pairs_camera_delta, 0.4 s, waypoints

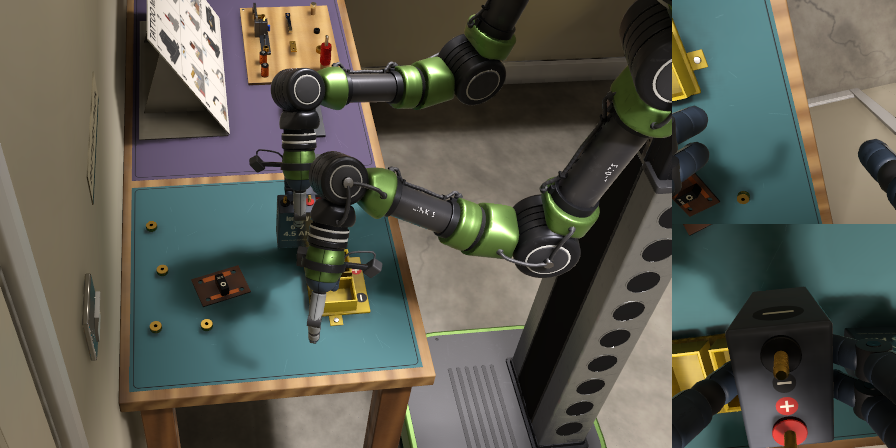R -71 -27 1669, -6 66 75, -11 -75 65, 41, tips 0 -29 145, 12 29 146, -12 29 147. L -24 133 1450, -6 66 75, -19 73 -66, 88, tips 0 53 145, 12 -52 147, -12 -52 147. Base. Camera 1365, 6 -66 -75

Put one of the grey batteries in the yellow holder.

R: position x=+65 y=+33 z=-28 rotation rx=-0.1 ry=-0.6 rz=-0.9 grip=-15 thumb thumb_x=+0 thumb_y=+24 thumb_z=-9 index index_x=+0 index_y=-21 index_z=-6 middle middle_x=+0 middle_y=-22 middle_z=-6 | L: position x=+0 y=+0 z=+0 grip=+1 thumb thumb_x=+0 thumb_y=+1 thumb_z=+1 index index_x=+0 index_y=+0 index_z=+0 middle middle_x=+0 middle_y=+0 middle_z=+0 | base forward=+0 left=+0 turn_left=+0.0
